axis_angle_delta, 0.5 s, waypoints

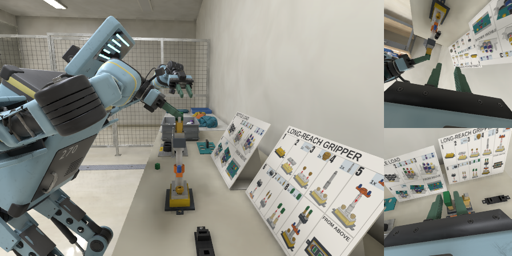R 530 -57 307, 80 13 -59, 15 -99 -1, 27. L 532 165 368, 36 -74 -57, 90 44 0, 31. Base. Camera 632 -780 407, -8 98 -20, 100 8 1

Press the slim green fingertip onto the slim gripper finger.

right position: -0.9 -0.1 0.7; gripper: 2.7
left position: 0.0 0.0 0.0
base: 0.0 0.0 0.0
